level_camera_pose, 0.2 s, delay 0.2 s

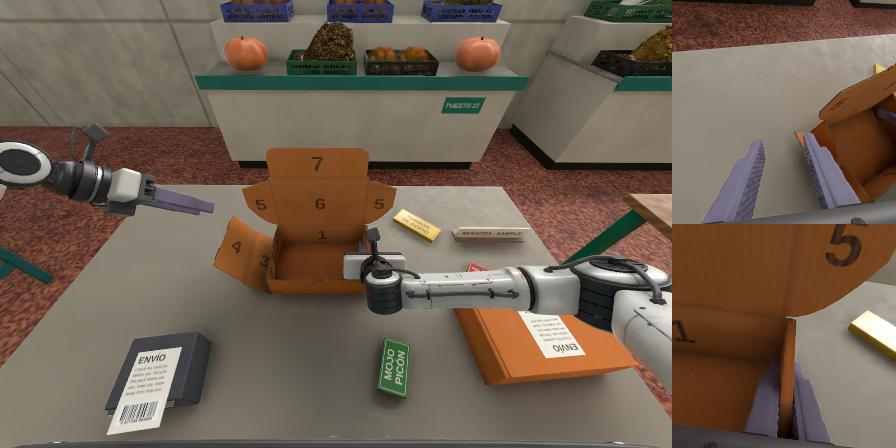R 82 526 395, 0 58 81, 100 0 0, 9. L -312 380 394, 52 74 43, 85 -42 -31, 45. Base. Head 0 48. Camera 556, 0 74 67, 100 0 0
R520632349500558581600500500009 L422595348552574543585458469045 B500500500 E500500

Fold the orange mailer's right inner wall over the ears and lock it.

R521634349501556583600500499008 L418604350550566556583445491045
